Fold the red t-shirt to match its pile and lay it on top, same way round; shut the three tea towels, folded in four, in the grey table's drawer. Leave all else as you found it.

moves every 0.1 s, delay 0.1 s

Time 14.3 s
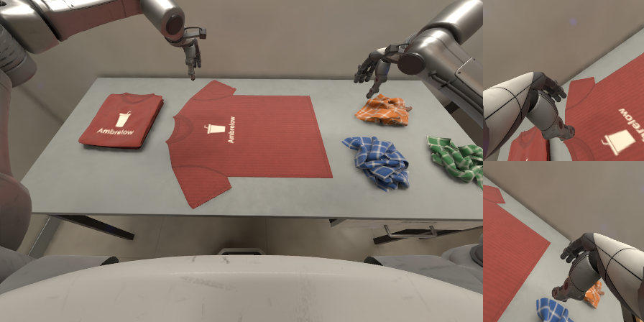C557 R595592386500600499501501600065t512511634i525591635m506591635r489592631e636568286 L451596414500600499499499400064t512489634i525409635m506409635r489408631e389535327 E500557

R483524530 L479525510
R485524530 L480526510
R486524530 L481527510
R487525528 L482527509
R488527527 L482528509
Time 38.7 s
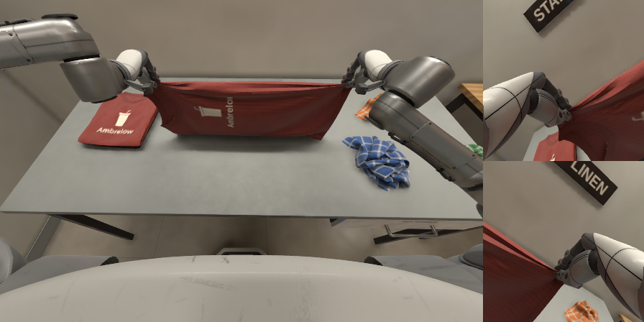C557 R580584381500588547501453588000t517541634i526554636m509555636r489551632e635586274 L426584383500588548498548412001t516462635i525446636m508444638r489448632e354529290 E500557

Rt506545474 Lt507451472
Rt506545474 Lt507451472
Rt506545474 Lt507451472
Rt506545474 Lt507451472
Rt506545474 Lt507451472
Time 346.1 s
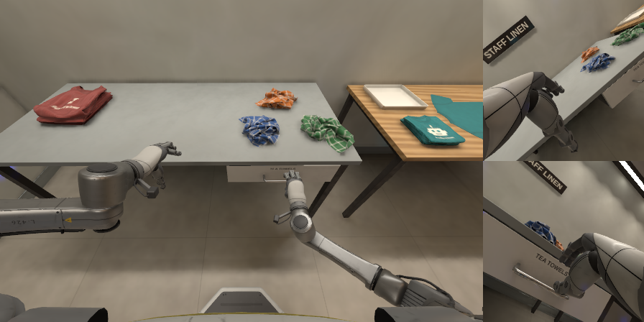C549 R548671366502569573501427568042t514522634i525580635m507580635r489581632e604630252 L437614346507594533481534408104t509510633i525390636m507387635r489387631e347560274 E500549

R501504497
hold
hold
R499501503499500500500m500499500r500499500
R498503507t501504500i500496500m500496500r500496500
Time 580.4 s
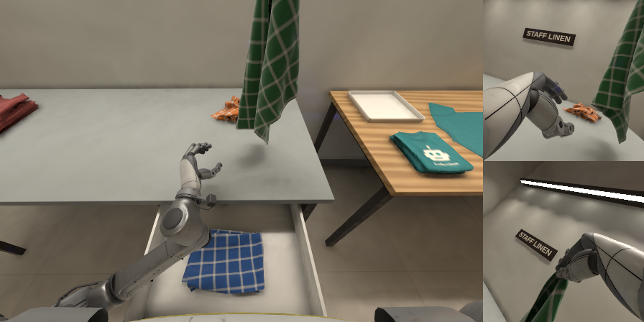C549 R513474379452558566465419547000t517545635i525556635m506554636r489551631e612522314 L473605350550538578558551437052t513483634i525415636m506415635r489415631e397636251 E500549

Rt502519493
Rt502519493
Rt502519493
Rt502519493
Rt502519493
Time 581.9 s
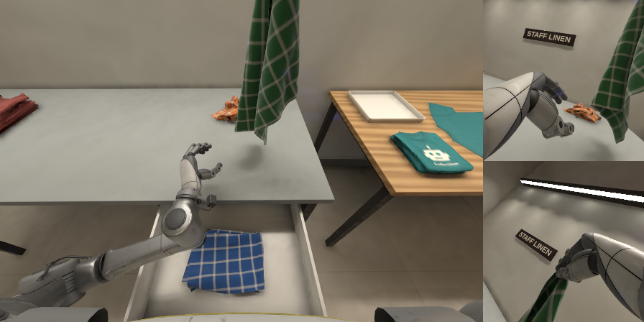C549 R513474379452558566465419547000t517545635i525556635m506554636r489551631e612522314 L473605350550537578559552437052t513483634i525415636m506415635r489415631e385626265 E500549

Rt502519493 Le482461546
Rt502519493 Le487460545
Rt502519493 Le492459544
Rt502519493 Le496459543
Rt502519493 Le500464537
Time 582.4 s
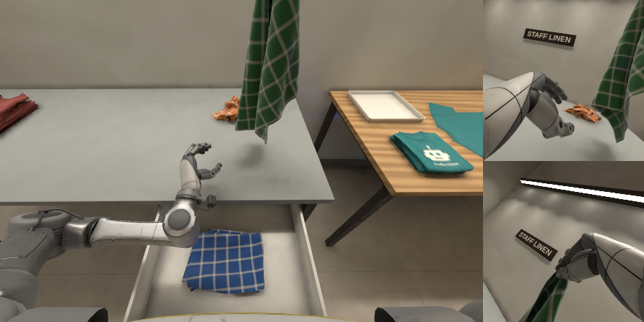C549 R513474379452558566465419547000t517545635i525556635m506554636r489551631e612522314 L472605350550537578559552438052t513483634i525415636m506415635r489415631e377606288 E500549

Rt502519493
Rt502519493 Le501492507
Rt502519493
Rt502519493
Rt502519493
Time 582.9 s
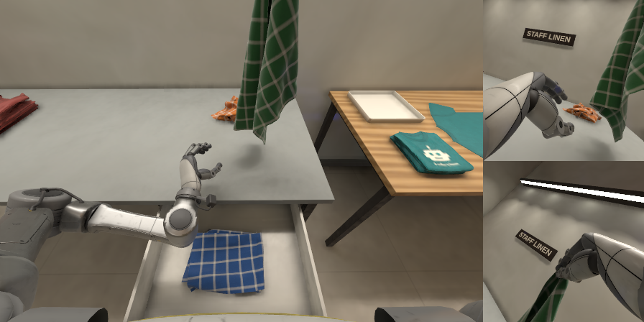C549 R513474378452558566465419547000t517545635i525556635m506554636r489551631e612522314 L473605350550538578558551437052t513483634i525415636m506415635r489415631e377596298 E500549

Rt502519493
Rt502519493
Rt502519493
Rt502519493
Rt502519493
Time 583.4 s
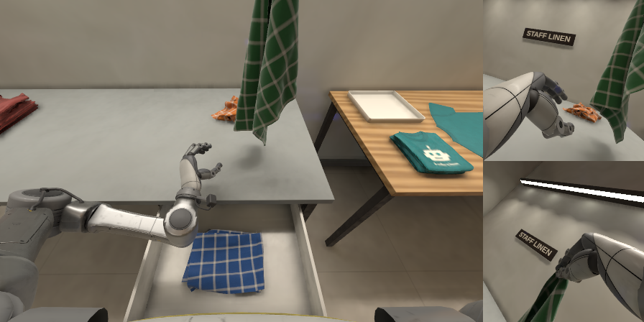C549 R513474378452558566465419547000t517545635i525556635m506554636r489551631e612522313 L473605350550538578558551437052t513483634i525415636m506415635r489415631e377596298 E500549

Rt502519493
Rt502519493
Rt502519493
Rt502519493
Rt502519493
Rt502519493
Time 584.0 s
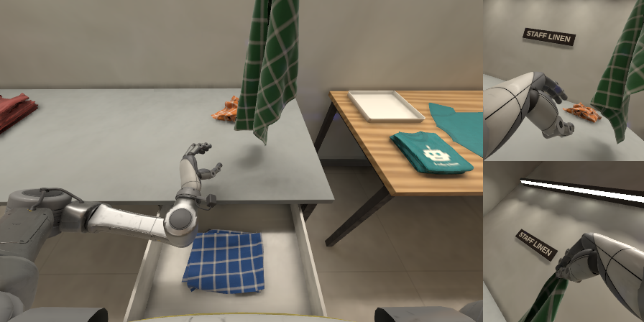C549 R513474378452558566465419547000t517545635i525556635m506554636r489551631e612522313 L473605350550538578558551437052t513483634i525415636m506415635r489415631e377596298 E500549

Rt502519493
Rt502519493
Rt502519493
Rt502519493
Rt502519493 L499499499t500497500i500502500m500502500r500502500
Rt502519493 L498496501499502503500t501494500i500506500m500505500r500505500
Rt502519493 L496492503498504506500m500505500r500505500
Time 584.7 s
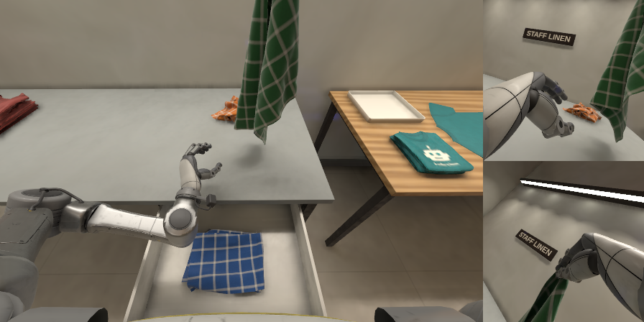C549 R513474378452558566465419547000t517545635i525556635m506554636r489551631e612522313 L472605350550538577558552437049t513482634i525416636m506416635r489416631e377596298 E500549

Rt502519493 L494488506498506510500t500498500i500502500m500501500r500504500
Rt502519493 L491486507497508513500t500492499i500504499m500502499e479460505
Rt502519493 L490485508496509514500t500499500i500501500m500501500
Rt502519493 L491487508496509514500t500496500i500504500m500502500
Rt502519493 L491487507496509514500t499503500i500499500
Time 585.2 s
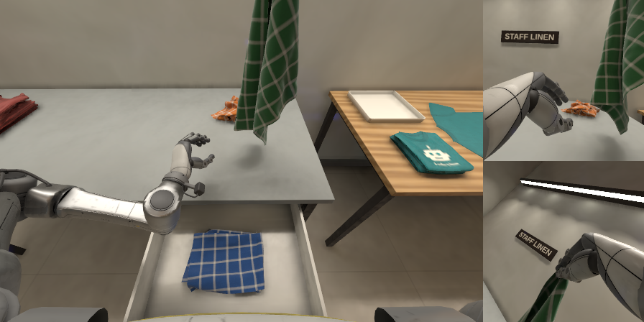C549 R513474378452558566465419547000t517545635i525556635m506554636r489551631e612522313 L468599354550555567535558427037t514475634i525423635m506421635r489421631e366576299 E500549

Rt502519493 L491488507496509514500
Rt502519493 L490489507496509514500e485457495
Rt502519493 L491490507496509514500e487457495
Rt502519493 L491490507496509514500
Rt502519493 L491491507496508513500
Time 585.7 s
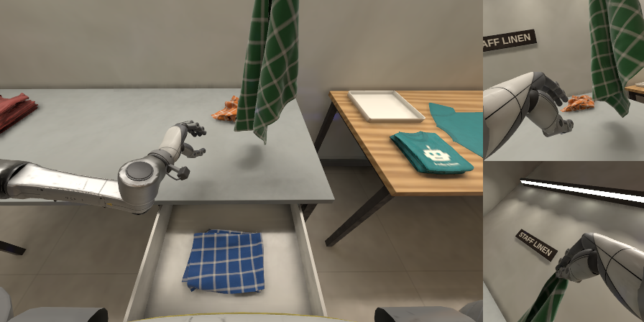C549 R513474378452558566465419547000t517545635i525556635m506554636r489551631e612522313 L463594358543572555506558419039t514477634i525422635m506422635r489421631e359555296 E500549

Rt502519493 L494494504498505508500
Rt502519493 L498497500499502503500
Rt502519493
Rt502519493
Rt502519493
Rt502519493
Rt502519493 L501499499
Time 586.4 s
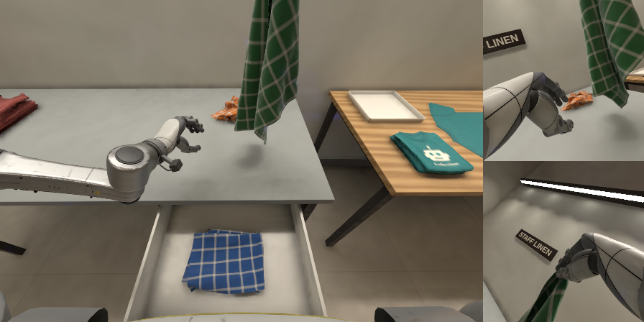C549 R513474378452558566465419547000t517545635i525556635m506554636r489551631e612522313 L462593359541576551499556417039t514477634i525422635m506422635r489421631e357549295 E500549

Rt502519493 L502500499
Rt502519493
Rt502519493 L501499499
Rt502519493
Rt502519493
Rt502519493 L500499500500501501500
Rt502519493 L497497502499504506500
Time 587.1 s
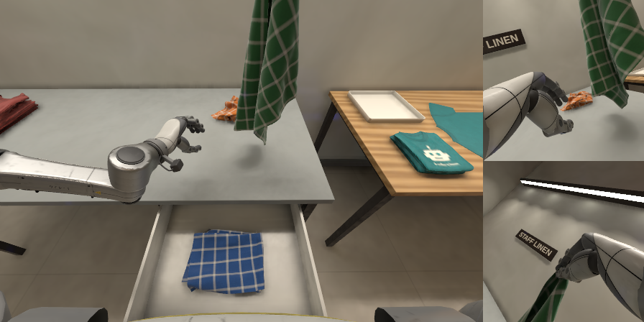C549 R513474378452558566465419547000t517545635i525556635m506554636r489551631e612522313 L462593359540576551498556417039t514477634i525422635m506422635r489421631e357549295 E500549

Rt502519493 L493495505497507511500
Rt502519493 L491495506496508514500
Rt502519493 L491495506496509514500
Rt502519493 L492495506496509514500
Rt502519493 L491495506496509514500e504468499
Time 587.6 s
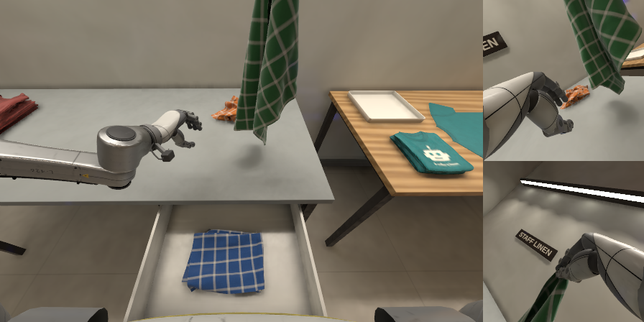C549 R513474378452558566465419547000t517545635i525556635m506554636r489551631e612522313 L457592363528587541473548416039t514477634i525422635m506422635r489421631e356536293 E500549

Rt502519493 L491496506496510514500e504471499
Rt502519493 L490497506496511512500e503476497
Rt502519493 L490499505496512509500
Rt502519493 L489500505496514507500
Rt502519493 L489501505496515505500
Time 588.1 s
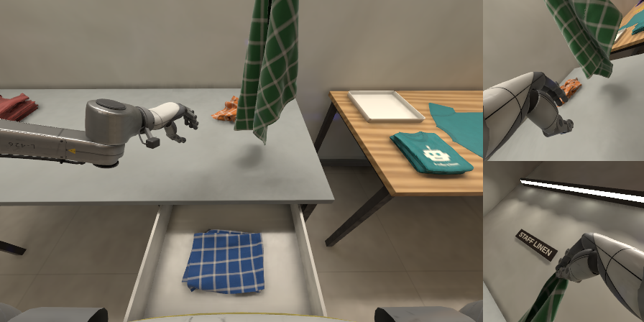C549 R513474378452558566465419547000t517545635i525556635m506554636r489551631e612522313 L451592366517594529447534422039t514477634i525422635m506422635r489421631e357524290 E500549

Rt502519493 L490502506495516504500
Rt502519493 L490504506495516505500
Rt502519493 L490505505496516505500
Rt502519493 L490506504496515505500
Rt502519493 L489507505496515505500
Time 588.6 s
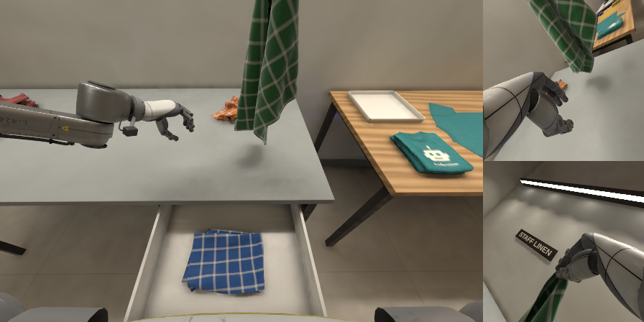C549 R513474378452558566465419547000t517545635i525556635m506554636r489551631e612522313 L446595368516597517424523439039t514477634i525422635m506422635r489421631e362512291 E500549

Rt502519493 L489508505495516505500
Rt502519493 L489509505495516505500
Rt502519493 L489510505496515506500e524489521
Rt502519493 L489511504496515506500e520498521
Rt502519493 L491509502496512505500e516502518
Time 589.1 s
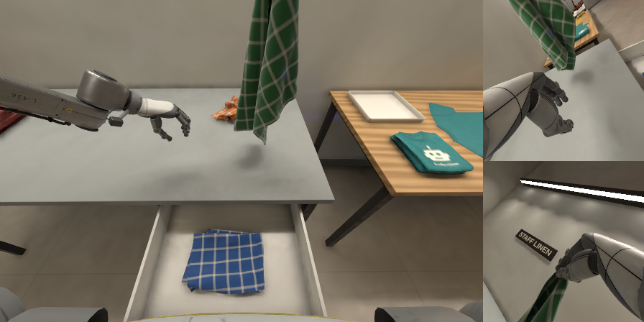C549 R513474378452558566465419547000t517545635i525556635m506554636r489551631e612522313 L439600371510599506408512463039t514477634i525422635m506422635r489421631e373503300 E500549

Rt502519493 L494507501497509503500e512503514
Rt502519493 L497503500e507504509
Rt502519493 L499500499499501501500e504502506
Rt502519493 L500499499
Rt502519493
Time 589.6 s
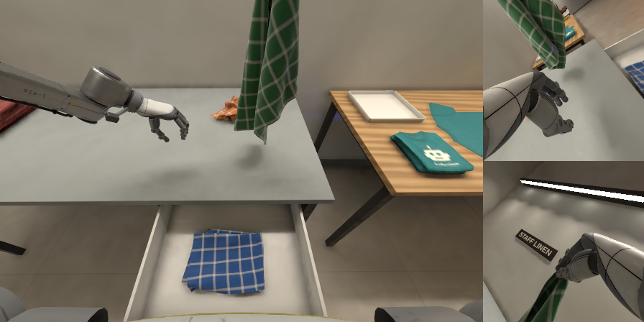C549 R513474378452558566465419547000t517545635i525556635m506554636r489551631e612522313 L437603372507600502405508470039t514477634i525422635m506422635r489421631e376504303 E500549

Rt502519493
Rt502519493
Rt502519493
R499499498t502519493
R490499499t502519493
R478500500t502519493
R467501501t502519493
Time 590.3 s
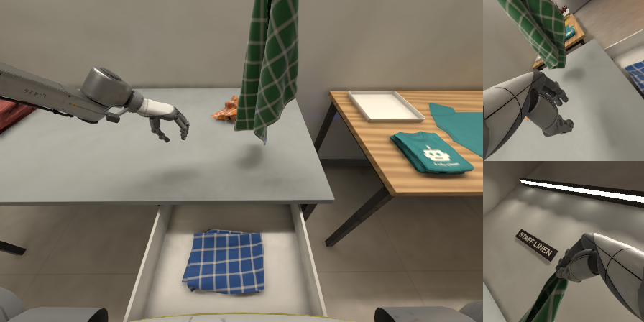C549 R510474379452558565465419547000t517545635i525556635m506554636r489551631e608521316 L437603372507600502405508470039t514477634i525422635m506422635r489421631e375504304 E500549

R463501502t502519493
R467502501t502519493
R476503500t502519493
R487503499t502519493
R497505499500500500500t502519493
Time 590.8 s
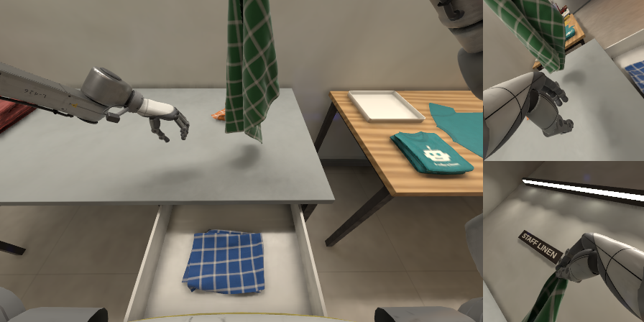C549 R494476380452559565465419547000t517545635i525556635m506554636r489551631e598521323 L438603372507600502405508470039t514477634i525422635m506422635r489421631e376504303 E500549

R509510498t502519493
R519514498499500500500t502519493
R527517498499500499500t502519493
R531519498499500499500t502519493e529513485
R530520497499500499500t502519493
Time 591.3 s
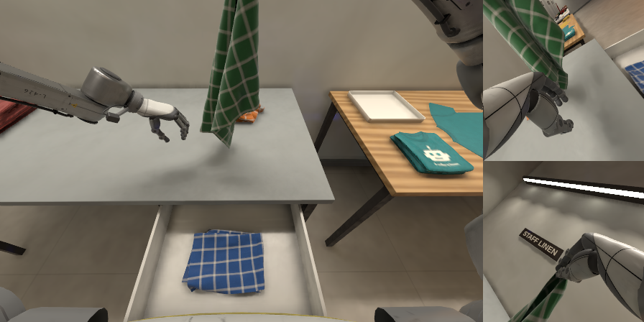C549 R501483380453560565464420548000t517545635i525556635m506554636r489551631e606527319 L437603372508600502405508470039t514477634i525422635m506422635r489421631e376504303 E500549

R527519497498500499500t502519493
R525518498498500499500t502519493
R523519499497500498500t502519493
R523518499t502519493
R523518498498500498500t502519493
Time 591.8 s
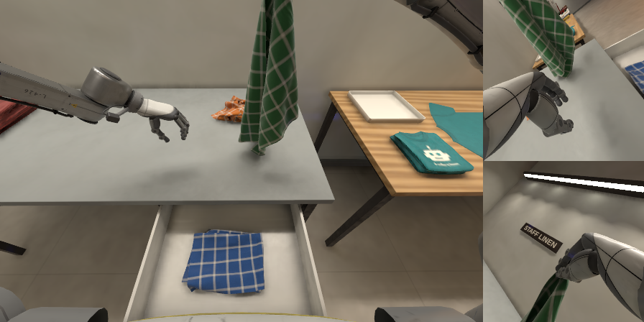C549 R515494379454563563463422550000t517545635i525556635m506554636r489551631e618533310 L437603372507600502405508470039t514477634i525422635m506422635r489421631e375504303 E500549

R523518498497500498500t502519493
R522519498497500498500t502519493
R522518498498500498500t502519493
R522519498498500498500t502519493
R522519498498500498500t502519493
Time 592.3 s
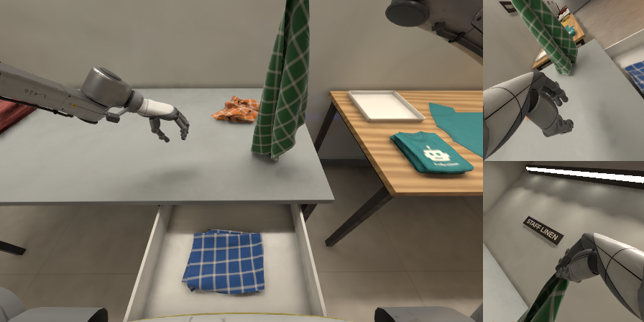C549 R527504379456566561460425553000t518545635i525556635m506554636r489551631e628537300 L437603372507600502405508470039t514477634i525422635m506422635r489421631e375504303 E500549

R522519499497500498500t502519493
R522519499t502519493
R521520498498500499500t502519493
R521520498497500498500t502519493
R521520499497500498500t502519493e513498479
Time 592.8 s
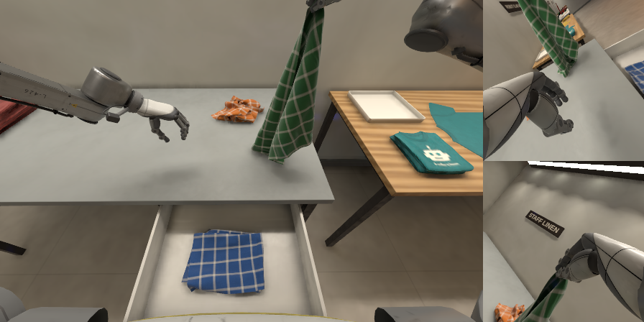C549 R537515378458570558459428556000t518545635i525556635m506554636r489551631e635539292 L437603372507600502405508470039t514477634i525422635m506422635r489421631e375504304 E500549

R521520499498500498500t502519493
R521520499498500498500t502519493
R521520499497500498500t502519493
R520521499497500498500t502519494
R520521498498500498500t502519494
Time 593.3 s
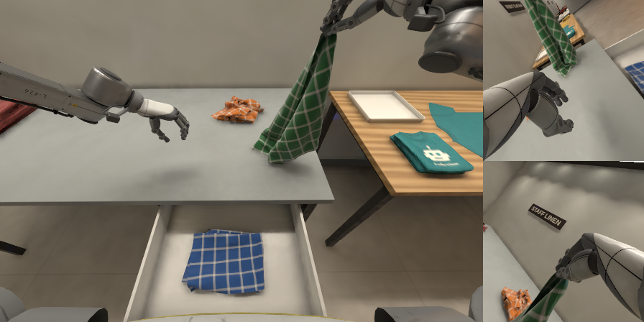C549 R549527378460574554456433559000t518545635i525556635m506554636r489551631e642538278 L437603372507600502405508470039t514477634i525422635m506422635r489421631e375504304 E500549

R519521498498500498500t502519493
R515517499498500499500t502518493
R511512499498500499500t502518493
R506506499t502518494
Rt502518494
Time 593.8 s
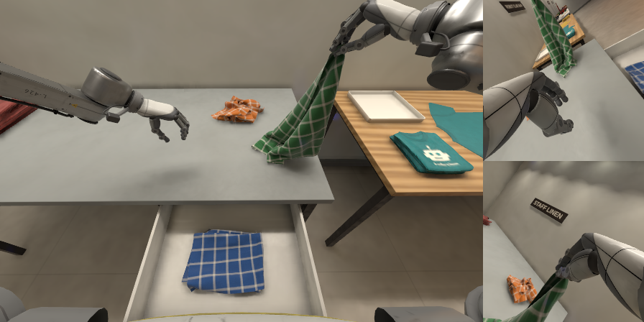C549 R558536378462577552454436562000t518545635i525556636m506554636r489551631e644536271 L437603372507600502405508470039t514477634i525422635m506422635r489421631e375504304 E500549

Rt502518494
Rt502518493
Rt502518493
Rt502518494
R498498498t502518494
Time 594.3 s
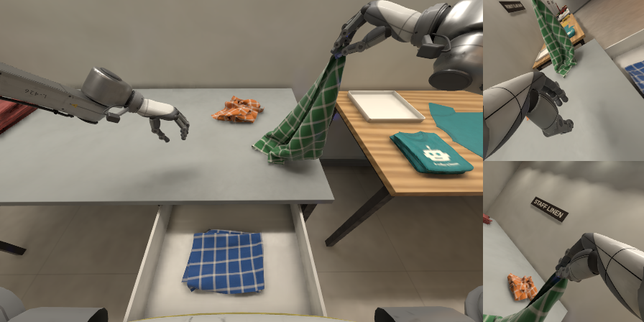C549 R558537378462577552454436562000t518545635i525556636m506554636r489551631e644536271 L437603372507600502405508470039t514477634i525422635m506422635r489421631e375504304 E500549

Rt502518494
Rt502518493
R499499499t502518493
Rt502518494
Rt502518494
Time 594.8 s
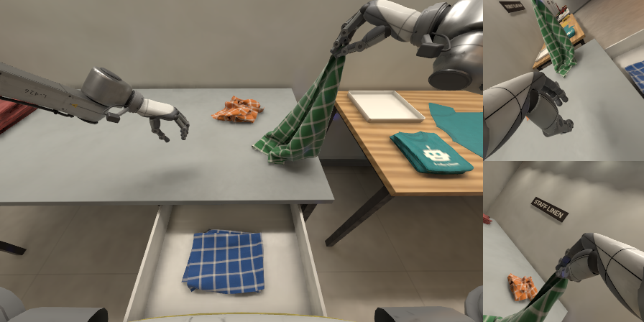C549 R557536378462577552454436562000t518545635i525556636m506554636r489551631e644537272 L437603372507600502405508470039t514477634i525422635m506422635r489421631e375504304 E500549

Rt502518494
Rt502518493
Rt502518493
Rt502518494
Rt502518494
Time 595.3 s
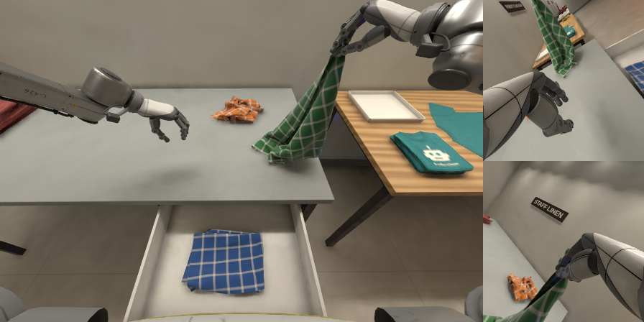C549 R557536378462577552454436562000t518545635i525556636m506554636r489551631e644536272 L437603372507600502405508470039t514477634i525422635m506422635r489421631e375504304 E500549

Rt502518494
Rt502518493
Rt502518493
Rt502518494
Rt502518494
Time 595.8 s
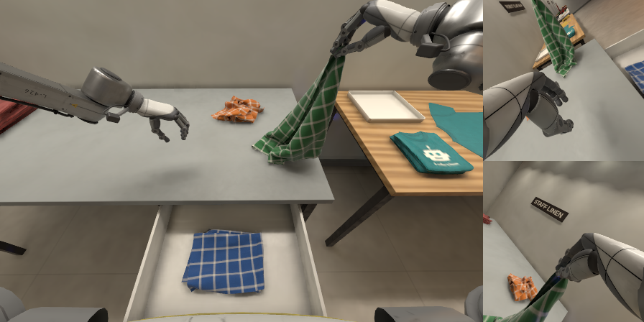C549 R557536378462577552454436562000t518545635i525556636m506554636r489551631e644536272 L437603372507600502405508470039t514477634i525422635m506422635r489421631e375504304 E500549

Rt502518494
Rt502518493
Rt502518493
Rt502518494
Rt502518494
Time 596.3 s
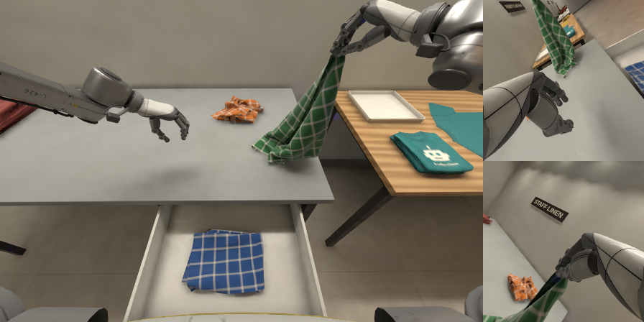C549 R557536378462577552454436562000t518545635i525556636m506554636r489551631e644536272 L437603372507600502405508470039t514477634i525422635m506422635r489421631e375504304 E500549

Rt502518494
Rt502518493
Rt502518493
Rt502518494
Rt502518494
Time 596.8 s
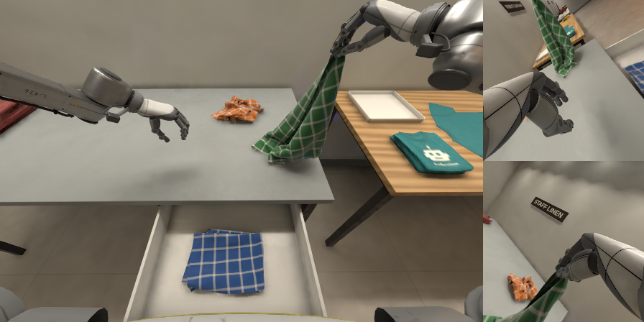C549 R557536378462577552454436562000t518545635i525556636m506554636r489551631e644536272 L437603372507600502405508470039t514477634i525422635m506422635r489421631e375504304 E500549

Rt502518494
Rt502518493
R499499502t502518493
R498500507500501500500t502518494
R497500514t502518494
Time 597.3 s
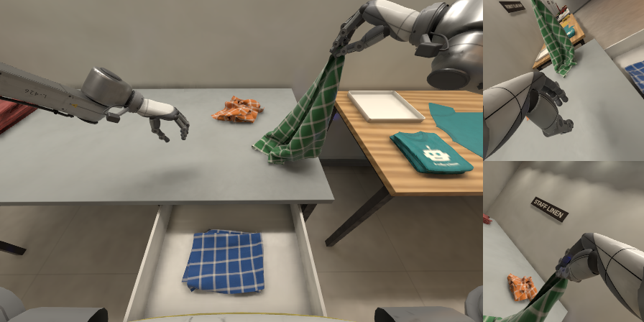C549 R557537380462577552455436562000t518545635i525556636m506554636r489551631e643537274 L437603372507600502405508470039t514477634i525422635m506422635r489421631e375504304 E500549

R496500519501502500500t502518494
R495501521501502500500t502518493
R495501521500502500500t502518493
R495500521500502500500t502518494
R495500521501503500500t502518494
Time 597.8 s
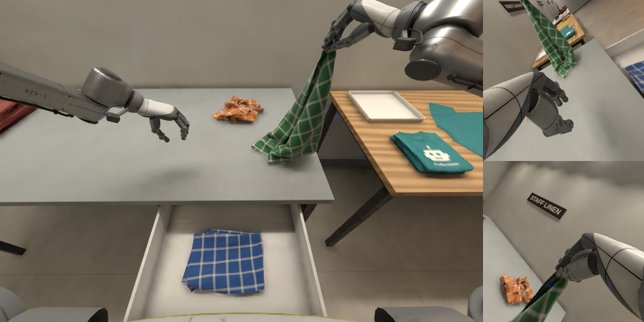C549 R555537391464577553456436563000t518545635i525556636m506554636r489551631e639542284 L437603372507600502405508470039t514477634i525422635m506422635r489421631e375504304 E500549

R495501521t502518494
R495501521501502500500t502518493
R496500521500502500500t502518493
R496500521500503500500t502518494
R495500521t502518494
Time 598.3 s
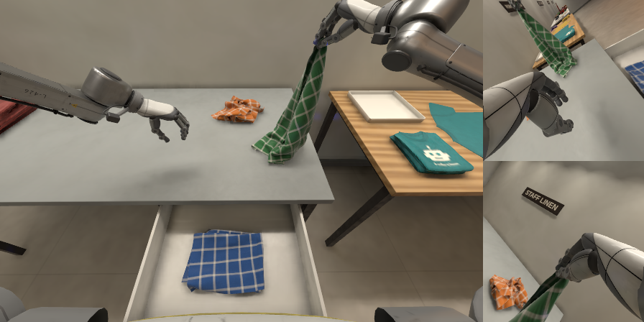C549 R553538403466577554459436565000t518545635i525556636m506554636r489551631e633546295 L437603372507600502405508470039t514477634i525422635m506422635r489421631e375504303 E500549

R495501521501502500500t502518494
R496500518501502500500t502518493
R497500512t502518493
R498499506t502518494
Rt502518494
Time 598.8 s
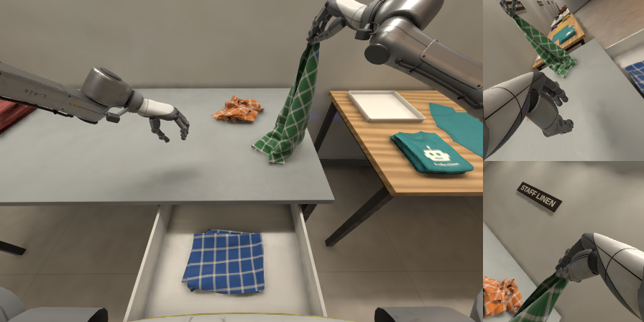C549 R551539412467577555460436566000t518545635i525556636m506554636r489551631e628548301 L437603372507600502405508470039t514477634i525422635m506422635r489421631e375504303 E500549

Rt502518494
R500499498500501500500t502518494
Rt502518493
Rt502518493
Rt502518493
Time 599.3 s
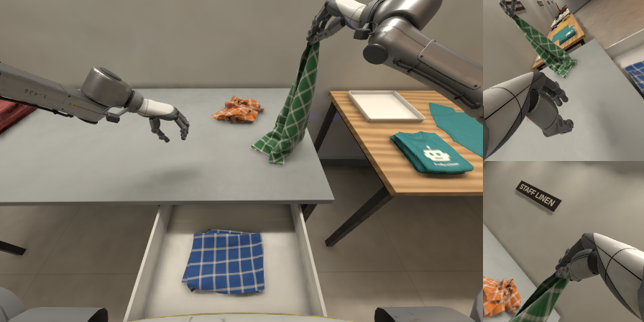C549 R551539412467577555461436566000t518545635i525556636m506554636r489551631e628548301 L437603372507600502405508470039t514477634i525422635m506422635r489421631e375504303 E500549

Rt502518494
Rt502518494
Rt502518494
Rt502518494
Rt502518494
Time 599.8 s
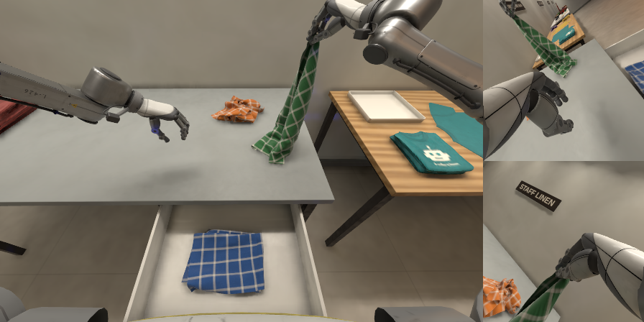C549 R551539412467577555461436566000t518546636i525556636m506554636r489551631e627548301 L437603372507600502405508470039t514477634i525422635m506422635r489421631e375504303 E500549

Rt502518493
Rt502518493
Rt502518493
Rt502518494
Rt502518494 L502499499
